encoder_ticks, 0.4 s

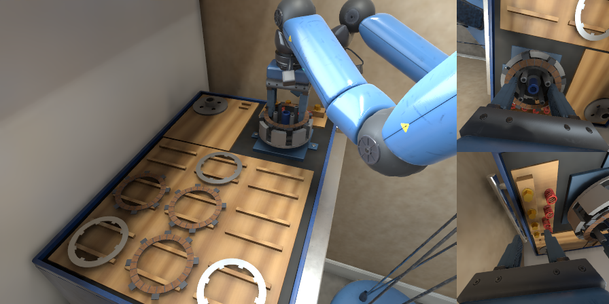R joints 2 -1 118 9 -87 -15, 518 -200 87, 48 13 -87, -25 97 0, 46. L joints -34 23 91 0 -114 -42, 479 -55 91, 0 0 -100, 97 25 0, 64. Torso joints 832. Base. Camera 208 501 476, 49 -59 -64, -80 -60 -6
2074,2033,3386,2145,1054,1878,46,1658,2312,3083,2044,750,1574,64,832,0,0,2048

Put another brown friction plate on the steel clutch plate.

2074,2033,3386,2145,1054,1878,46,1660,2313,3070,2047,757,1574,66,832,0,0,2048
